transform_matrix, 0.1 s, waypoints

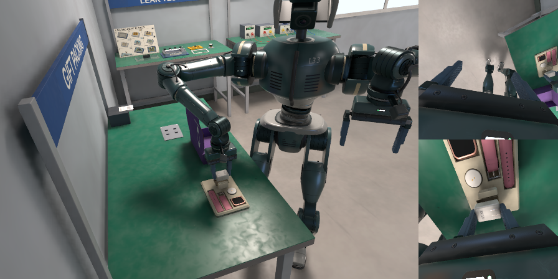R 380 -208 53, 0 0 -100, 64 -77 0, 49. L 456 229 318, 0 0 -100, 0 -100 0, 110. Base. Camera 1142 85 718, -78 -34 -53, -37 93 -6
right matrix: 0.769 0.639 0.001 0.380 0.639 -0.769 -0.004 -0.208 -0.002 0.003 -1.000 0.053; gripper: 0.049
left matrix: 1.000 0.000 0.000 0.456 0.000 -1.000 0.000 0.229 0.000 0.000 -1.000 0.318; gripper: 0.110
base: 0.000 0.000 0.000

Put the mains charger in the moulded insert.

right matrix: 0.768 0.641 0.001 0.380 0.641 -0.768 -0.009 -0.209 -0.005 0.008 -1.000 0.034; gripper: 0.047
base: 0.000 0.000 0.001
